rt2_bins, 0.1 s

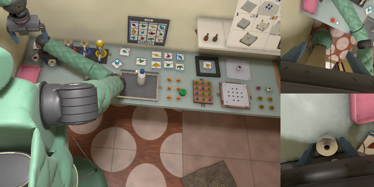R 702 18 824, 0 0 -100, 18 98 0, 68. L 443 -37 1347, 0 0 -100, 0 -100 0, 110. Camera -303 -366 2200, 47 -10 -88, -11 -99 6

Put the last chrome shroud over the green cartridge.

0 128 128 128 127 127 128 149 128 128 128 128 128 128 0
